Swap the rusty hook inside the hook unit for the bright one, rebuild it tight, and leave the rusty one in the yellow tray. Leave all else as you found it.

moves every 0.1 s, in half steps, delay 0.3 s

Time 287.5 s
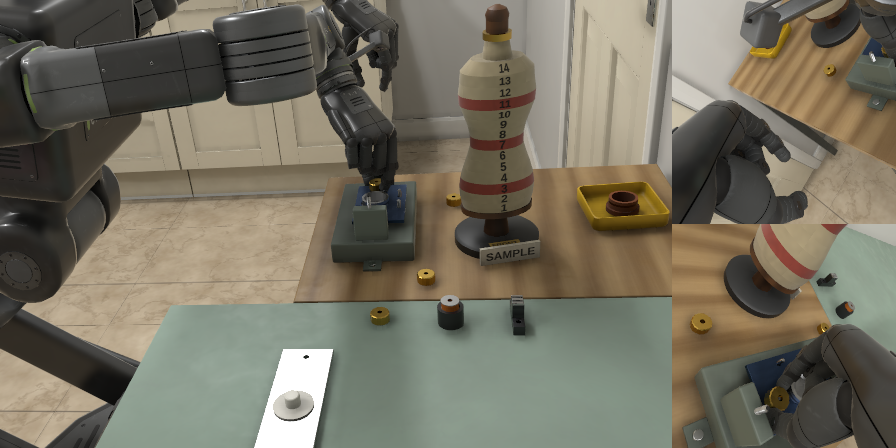C529 R503613489500600500553500415009t513530624i515565625m506544564r491541557l478541552e476549435 L506593542500600500420500561018t515476625i516430626m506456574r490459566l478461560e443548622

R499496497500380500500
R498496496500372500500i500498500
R497498498500370500500e471484390
R497498498502372501500t500501499
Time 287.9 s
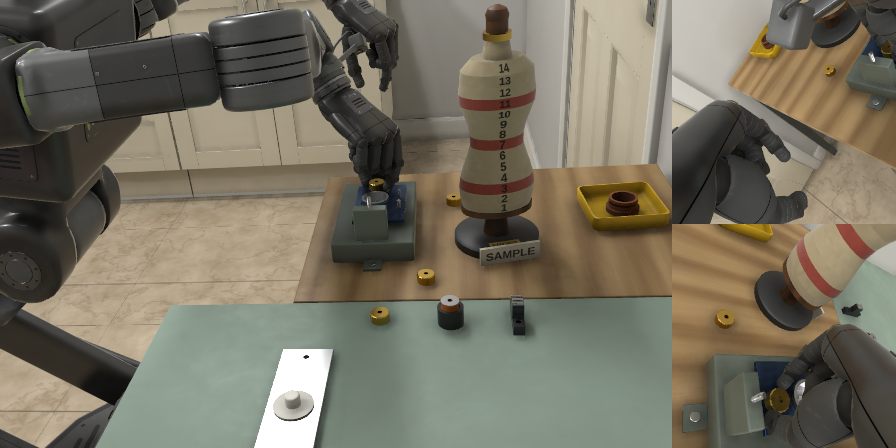C529 R503613489500600500587500451011t514529624i515566625m506544564r491540558l478541552e475547425 L506593542500600500420500561018t515476625i516430626m506456574r490459566l478461560e443548622

R498498499503378499500e462488406
R498498499503384499500
R498496499503406499500t501501500m500500510r499500508l501498507
R498496499503438499500t501506499i501493498m500500508r499500507l501499506
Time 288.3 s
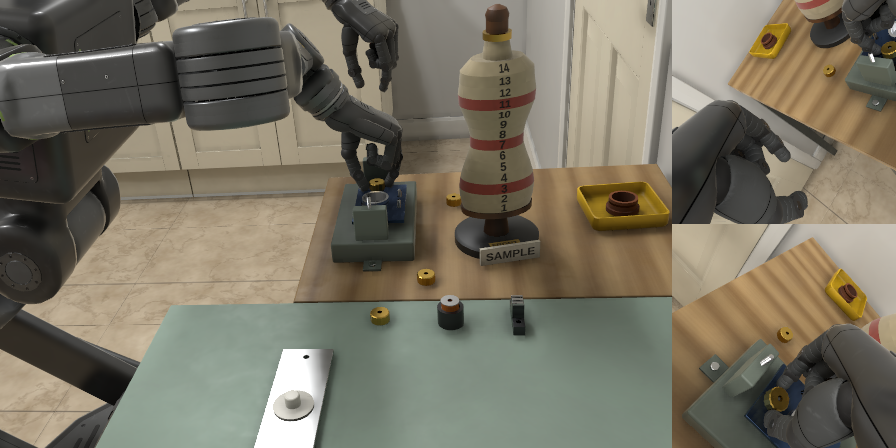C529 R503613489499600499595501531010t514529624i515565625m506544564r491540558l478541552e469545405 L506593542500600500420500561018t515476625i516430626m506456574r490459566l478461560e443548622

Rt502511498i502488497m500500504r500501503l500500502
R498498499502500501500t501513497i502487496m500500497r500500497l500500498
R497498501500534500500i502487496r500500497l501500498
R497498501500572500500t501510497i502489497m500500497r500500497l501501498
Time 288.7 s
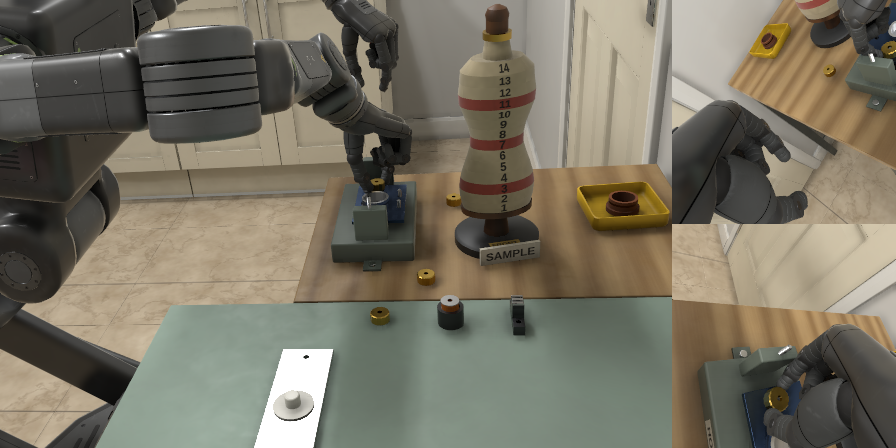C529 R503613489500600500572500569008t515531624i515564625m506544572r490540564l479540558e465543398 L506593542500600500420500561018t515476625i516430626m506456574r490459566l478461560e443548622

R498498499500604500500t501506498i501493498m500500497r500500497l501501498
R498498499500622500500t502508498i501491498m500500497l500500498
R498498499498630499500t503509497i501490497m500500497r500501497l500500498e540514602
R498496499498630499500t503511497i502488497l500500498
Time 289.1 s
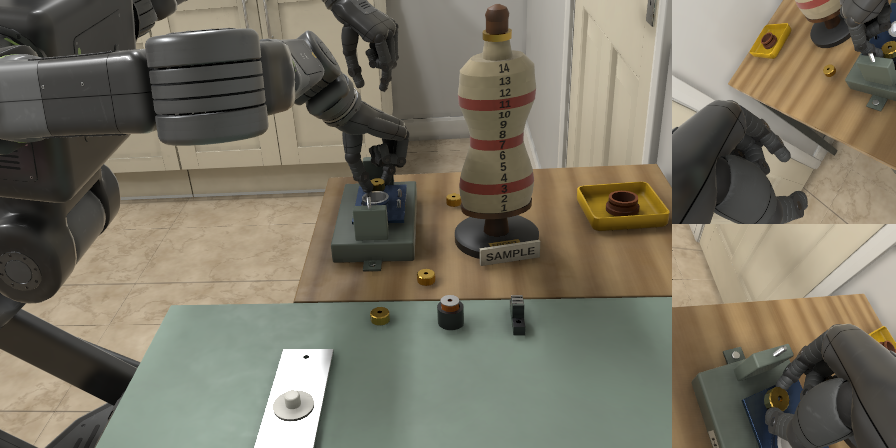C529 R503613489499600500592501538007t514531624i516564625m506543567r490540560l479540554e468545403 L506593542500600500420500561018t515476625i516430626m506456574r490459566l478461560e443548622

R498496499498630499500t503512496i502487496m500501498l500501498e529520617
R498498499498630499500r500501499e520508616
R498498499497616498500t502508498i501493498e512502599
R498496499497582498500t500501500i500499500m500499501r500500501l500500501
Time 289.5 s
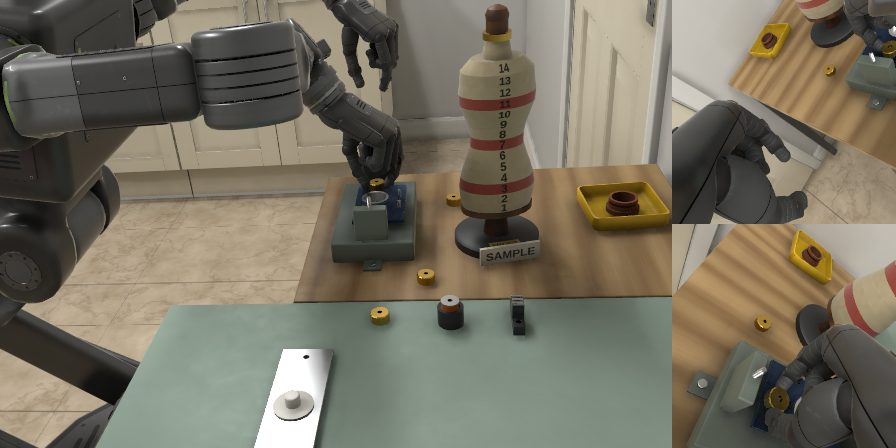C529 R503613489499600501591501458007t514531624i516563625m507544564r490541557l479540552e474549422 L506593542500600500420500561018t515476625i516430626m506456574r490459566l478461560e443548622

R497496498498542499500t500499500i500501500r500499501l500499501
R498496496500508500500t500498500i500501500
R498498496500474500500e498478487
R499498497500430500500
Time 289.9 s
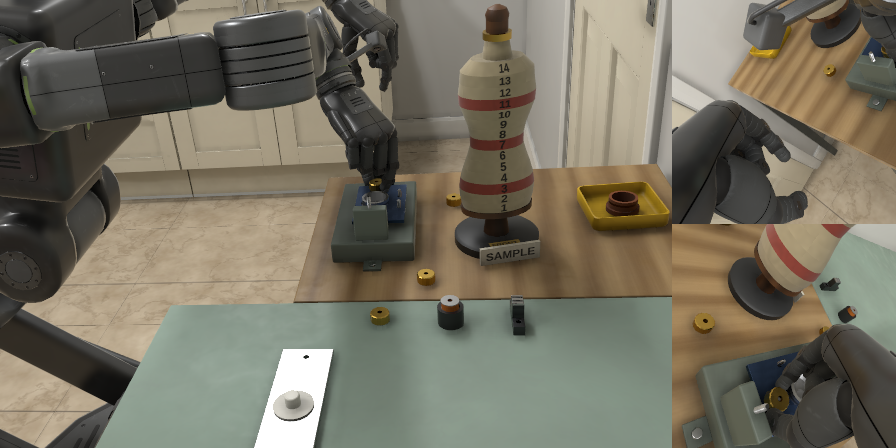C529 R503613489500600500554500416009t513530624i516565625m507543564r490541557l478541552e476550435 L506593542500600500420500561018t515476625i516430626m506456574r490459566l478461560e443548622

R498498499500394500500e489456430
R497498498500376500500
R497498498500370500500e476472395
R498498496502372501500
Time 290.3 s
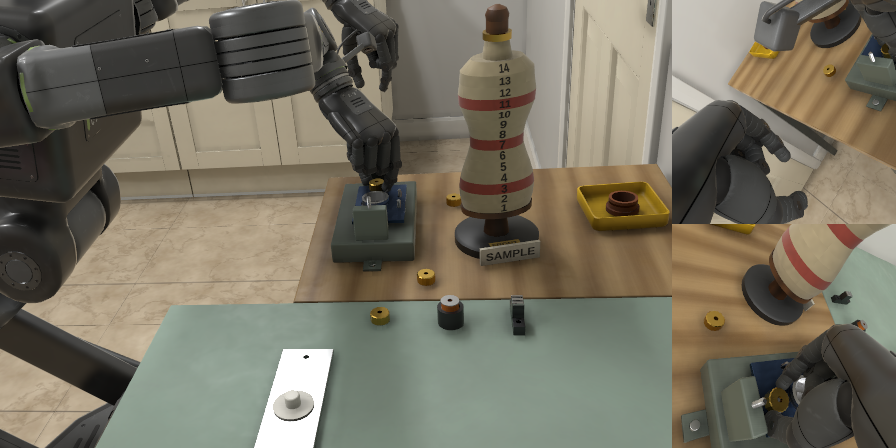C529 R503613489500600500580500440011t514528624i516565625m507543564r490541558l478540552e475545428 L506593542500600500420500561018t515476625i516430626m506456574r490459566l478461560e443548622

R498496499502374501500e464492395
R498496499502382501500
R498498499502390501500t501501501i499501500m500500510r500499508l501499507e470488439
R499498497503418499500t501503501
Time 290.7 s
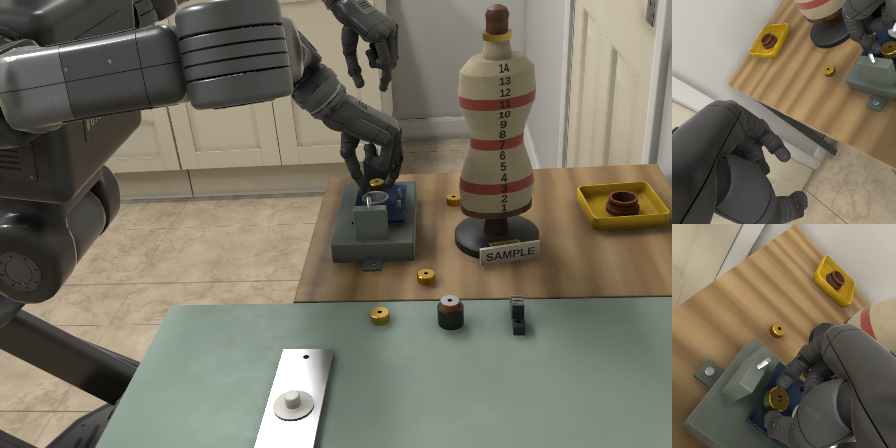C529 R503613489499600499598501519011t514529624i516566625m507543564r490541558l478540552e470541408 L506593542500600500420500561018t515476625i516430626m506456574r490459566l478461560e443548622

R501496498503452499500t502504501
R500498500503486499500t501505500
R499498502500510500500t501502500i501499500
R497498501500552500500t500507498i501493499m500500499r500501499l500500499e512530515
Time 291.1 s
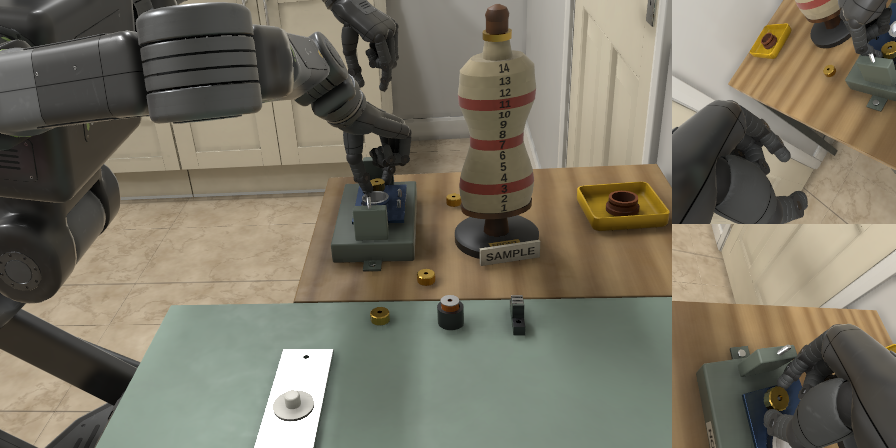C529 R503613489500600499573500568009t515530625i515566625m507543574r491540565l479539559e465540399 L506593542500600500420500561018t515476625i516430626m506456574r490459566l478461560e443548622

R499498502500592500500t501512496i502488497m500500497r500500497l500500497
R499498502501618498500t502514495i502486496
R500496500501628498500m500500497r500500497e540514595
R500496500499632497500t503515495m500500497r500500497l501501498
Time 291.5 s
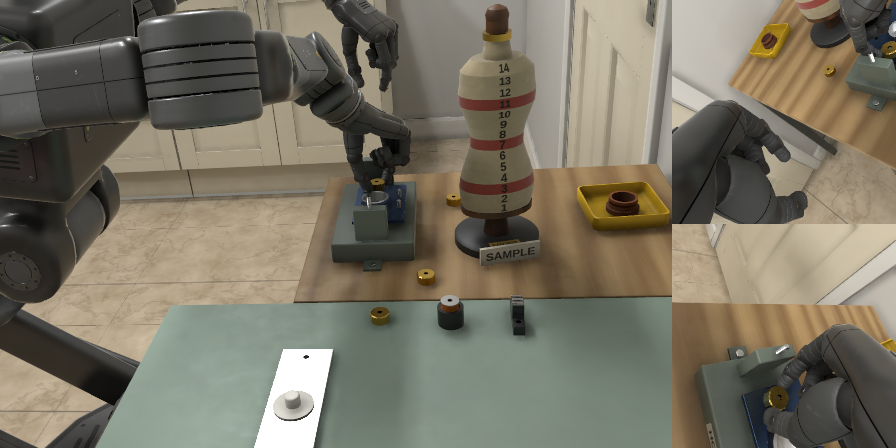C529 R503613489499600500588501548007t514532624i515565625m507543573r491540564l479539558e467543402 L506593542500600500420500561018t515476625i516430626m506456574r490459566l478461560e443548622

R500496500498632499500t504515496m500500497l501501498e532504619
R500496500498634499500m500500497r500500497l501501498
R499496497498628499500t503513496i501489497l500500498e515508608
R499496497498600499500t501506499i500496499m499500500r500500499l500499500
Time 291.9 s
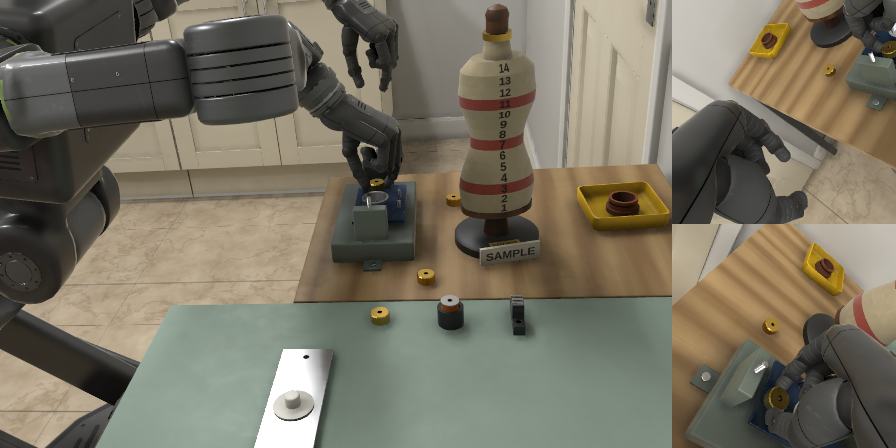C529 R503613489499600500595501467007t514532624i516564625m507543569r491540561l479540555e474546420 L506593542500600500420500561018t515476625i516430626m506456574r490459566l478461560e443548622

R499496497498562499500t500499500i500501500m500500502r500500502l500500501
R499496497498528499500r500500502e502518520
Rt500499500i500502500
R497498498t501500499
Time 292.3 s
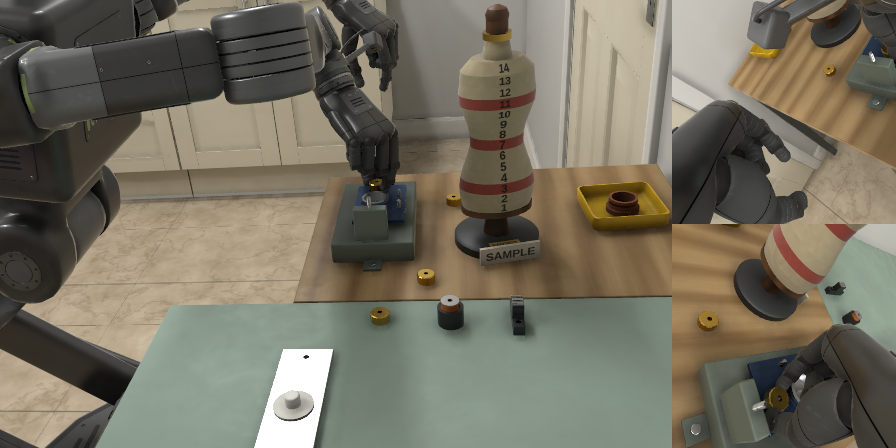C529 R503613489500600500555500417008t513531625i516565625m506543568r491540560l479539554e476548435 L506593542500600500420500561018t515476625i516430626m506456574r490459566l478461560e443548622

Ri500501500
Ri500499500
R498498499500498500500
R498498499500490500500
R498498499500470500500e498480485
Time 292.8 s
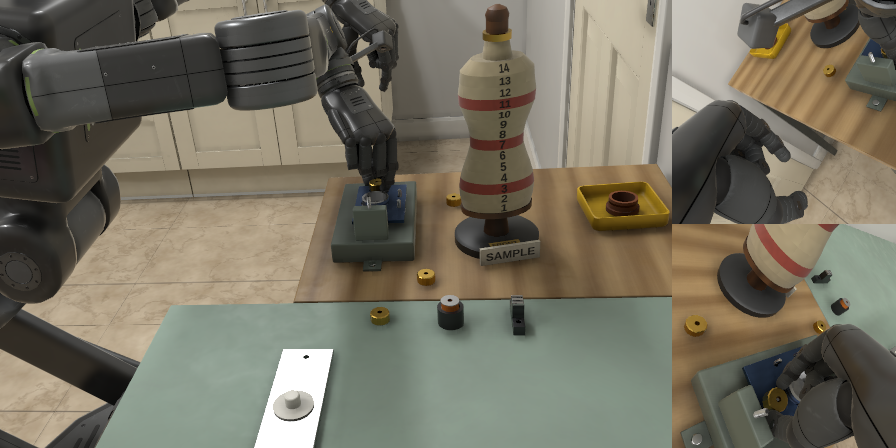C529 R503613489500600499552500414010t513529624i516566625m507543570r491540561l479540555e476550435 L506593542500600500421500561018t515476625i516430626m506456574r490459566l478461560e443548622

R498498499500430500500
R499498497502394501500e489458427
R498498496502376501500
R498496496503372499500e475472393
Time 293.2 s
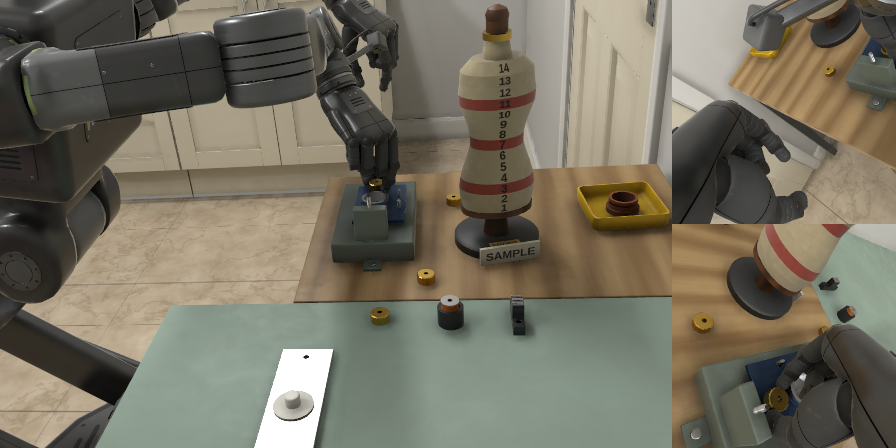C529 R503613489500600499568500426010t514529624i516566625m507543570r491540561l479540555e476547432 L506593542500600500420500561018t515476625i516430626m506456574r490459566l478461560e443548622

R497498498501370498500
R498496499501374498500e464490398
R498498499500380500500
R498498499502390501500t501501501i499499500m499500505r499500505l500499505e469488436
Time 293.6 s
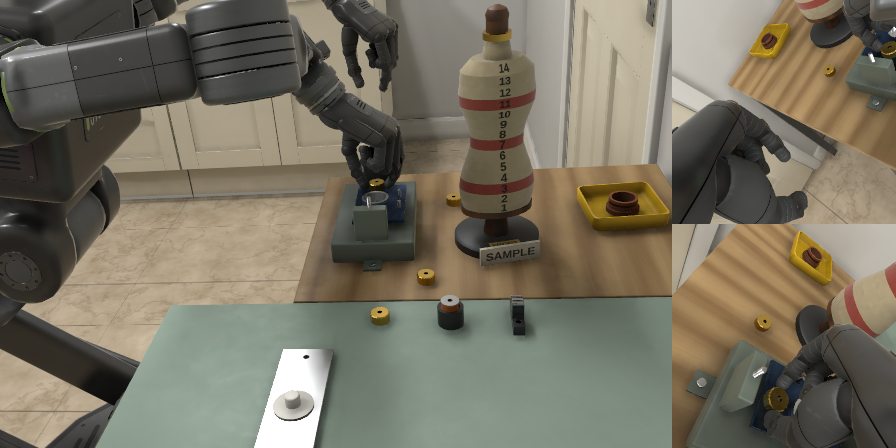C529 R503613489500600500600500499010t514529624i516566625m507543570r491540561l479540555e472542413 L506593542500600500420500561018t515476625i516430626m506456574r490459566l478461560e443548622

R498498499502420501500t501503501i499501500
R500496500503452499500t501504500
R500496500503486499500t500505500
R499498502502510501500t500503499i501496499
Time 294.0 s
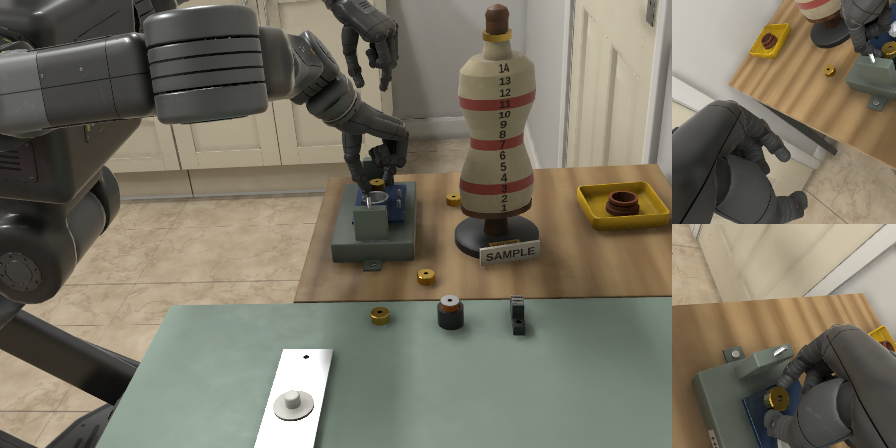C529 R503613489500600499577501564010t514530624i515566625m506543573r490540565l479539559e466540400 L506593542500600500420500561018t515476625i516430626m506456574r490459566l478461560e443548622

R497498501502552501500t500508498i501491498m500500498r500501498l500500498e512532515
R499498502500590500500t501513495i502486496m500500497r500500497l501500497
R499498502500618500500t502514495i502486496m500500497
R500496500498630499500m500500497r500500497l501501497e540514595
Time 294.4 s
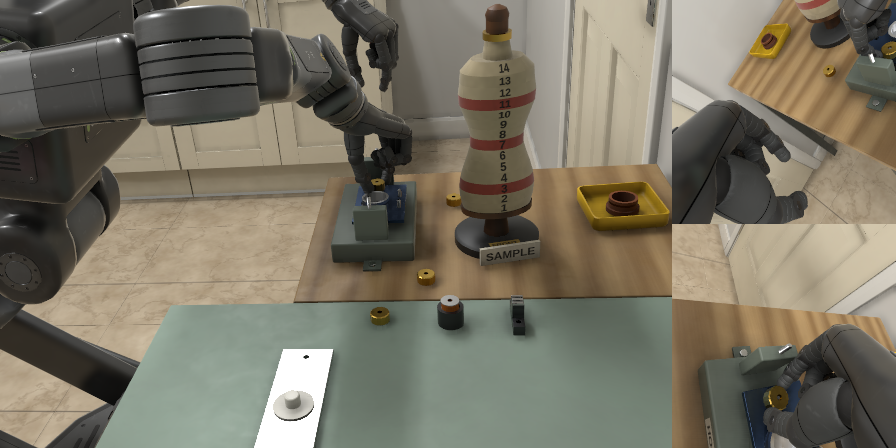C529 R503613489500600499579501561008t514531625i515565625m506543574r490540566l479539560e466541400 L506593542500600500420500561018t515476625i516430626m506456574r490459566l478461560e443548622

R500496500499632497500t504515496m500500497r500500497
R498496499499632497500m500500497l500500498e530504618
R498496499499632497500m500500497r500500497l500500498
R498496499498630499500t503513496i501490497e516508611
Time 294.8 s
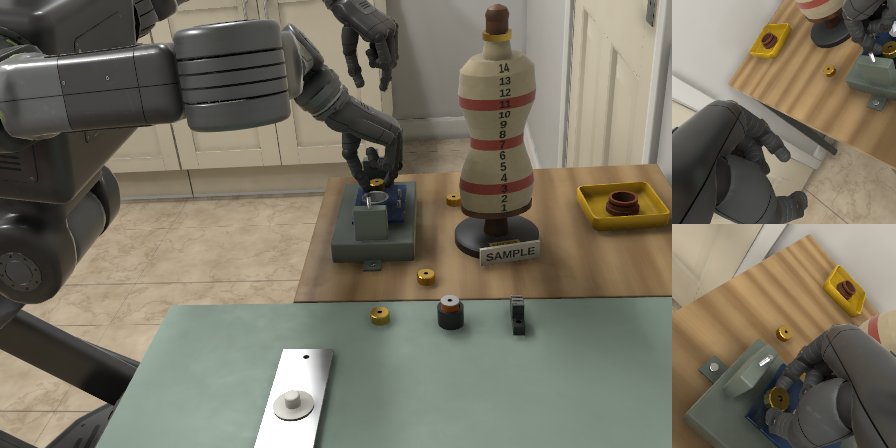C529 R503613489499600500599501488007t513531624i516563625m506543570r490540562l479540556e472546415 L506593542500600500420500561018t515476625i516430626m506456574r490459566l478461560e443548622

R498496499498602499500t501505499i500496499m501500500r500501500l500501500
R498496499498564499500t500499500i500501500m500500502r500500502l500500501
R499496497500522500500
R499496497500494500500t500498500i500501500e500508496
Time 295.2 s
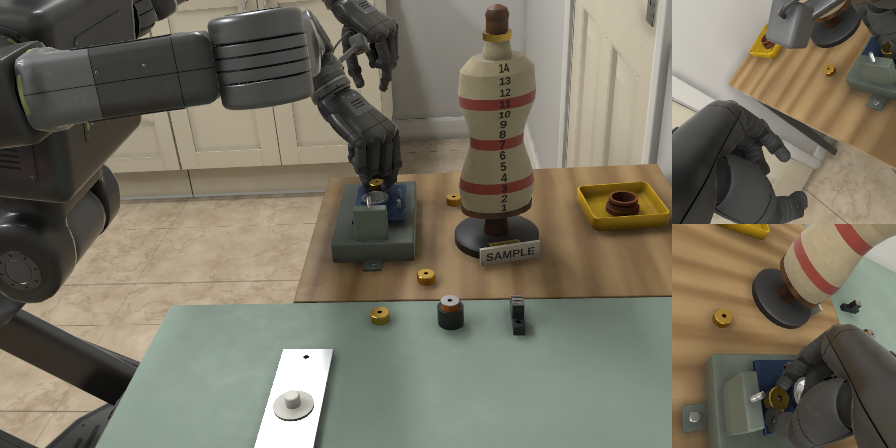C529 R503613489500600500562500421007t514532624i515564625m506543567r490540559l479540554e476548433 L506593542500600500420500561018t515476625i516430626m506456574r490459566l478461560e443548622

R499498497500452500500i500501500e498504466
R498500499500410500500
R498498496500380500500i500499500
R497498498500372500500i500498500e480474396
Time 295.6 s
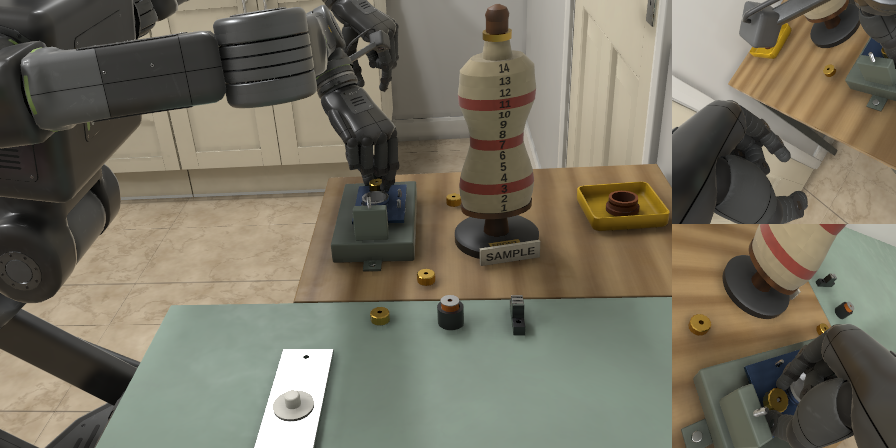C529 R503613489500600500562500421010t513529624i515566625m506543569r490540561l478540555e476549433 L506593542500600500420500561018t515476625i516430626m506456574r490459566l478461560e443548622

R497496498500370500500
R497498498500372500500e465484393
R497496498503376499500
R497498498503382499500e464488421
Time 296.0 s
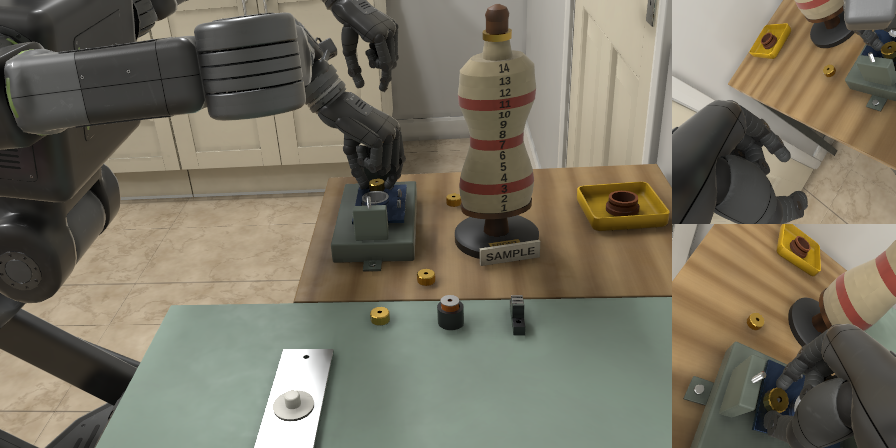C529 R503613489500600499599500488011t513528624i515565625m506543569r490540561l478540555e473546415 L506593542500600500420500561018t515476625i516430626m506456574r490459566l478461560e443548622

R498498499503404499500t502506500i499500500m500500505r500500505l501499505
R500498500503436499500
R500496500502470501500
R498498499502496501500t501504498i501496499l500500501
